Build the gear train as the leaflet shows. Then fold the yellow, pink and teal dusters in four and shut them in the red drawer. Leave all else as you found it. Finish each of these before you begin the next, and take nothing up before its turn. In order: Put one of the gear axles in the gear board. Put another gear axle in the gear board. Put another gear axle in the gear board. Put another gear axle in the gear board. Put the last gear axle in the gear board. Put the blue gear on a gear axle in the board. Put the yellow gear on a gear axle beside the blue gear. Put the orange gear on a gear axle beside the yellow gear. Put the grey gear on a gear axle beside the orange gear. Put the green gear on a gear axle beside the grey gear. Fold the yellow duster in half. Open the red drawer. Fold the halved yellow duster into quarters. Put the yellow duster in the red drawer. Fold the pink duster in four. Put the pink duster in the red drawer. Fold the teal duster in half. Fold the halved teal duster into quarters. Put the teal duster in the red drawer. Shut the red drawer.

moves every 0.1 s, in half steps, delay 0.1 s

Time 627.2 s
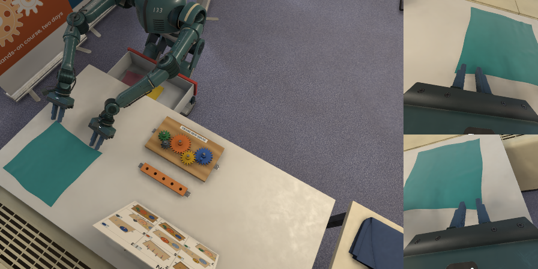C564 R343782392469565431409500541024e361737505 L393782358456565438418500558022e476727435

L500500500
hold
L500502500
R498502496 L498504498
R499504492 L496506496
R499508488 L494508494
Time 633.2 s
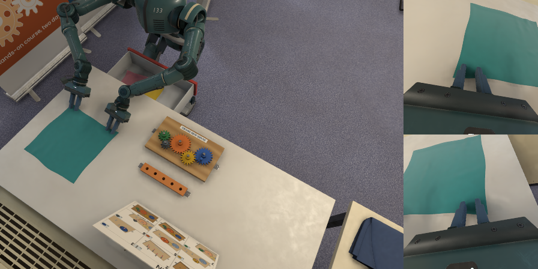C564 R357788413470565430408500539021e347736519 L406788382458564436417500555022e496722430

R511502519 L512504521e508488501
R512504523500498500500 L514504525e514496499
R514502525 L516504527
R516502527 L516504527
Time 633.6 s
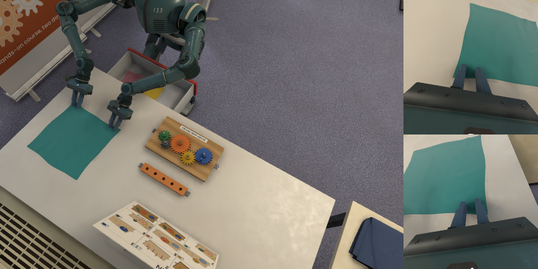C564 R360788417471564429408500538021e345736522 L408788387457564436417500555022e498720430

R516502527 L518504527
R516502527500500500500 L518504529
R516504527 L518504529
R516502525 L516504529
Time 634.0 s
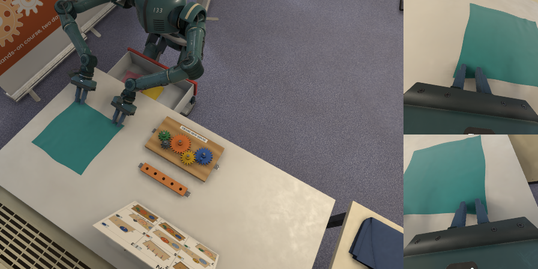C564 R363788423471564429408500538021e342736525 L412788392457564436417500555022e502721430

R516502527e493494511 L518504527502498498500e510494501
R516504527 L518504527e510492501
R516504527 L518504529e510496501
R514504527 L518504529e512498501
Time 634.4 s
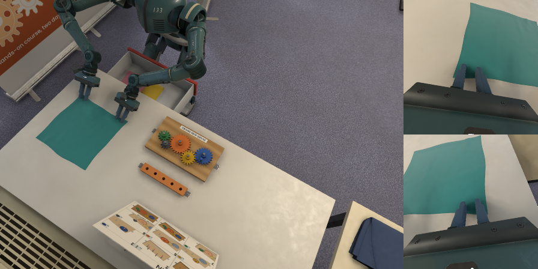C564 R366788429471564429408500538021e341735528 L415788398458564436416500555022e505720430

R514504527 L516504529
R516504527502498500500 L516504527
R516504525 L516504527
R514504523 L516504525
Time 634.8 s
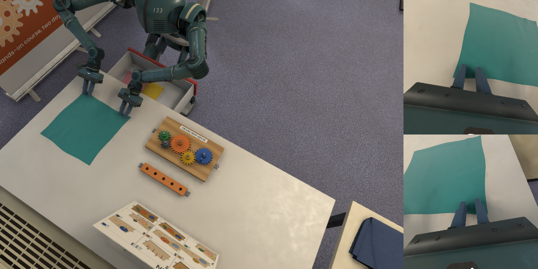C564 R370788434471564429407500537021e339736531 L418788404458564436416500555022e508720430

R511504517 L513504519
R507504511 L507504513
L504504506
hold
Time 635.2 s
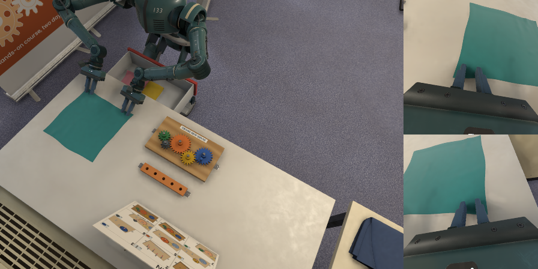C564 R372788438471564429407500537021e339736532 L420788408458564436416500555022e510720430

R500504500
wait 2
R500504502 L502504502
R502504504 L502504504
R504504506 L505504508
R505504510 L507504511
